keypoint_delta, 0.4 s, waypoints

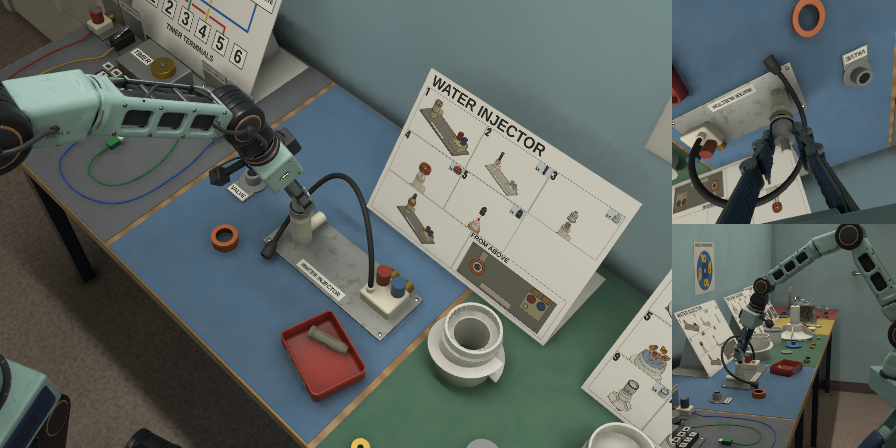R -61 1014 795, 29 93 22, -58 -1 81, 29. Base. Camera 1149, 0 81 59, 100 0 0

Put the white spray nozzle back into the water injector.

R487520491504488539538488492 B500500500
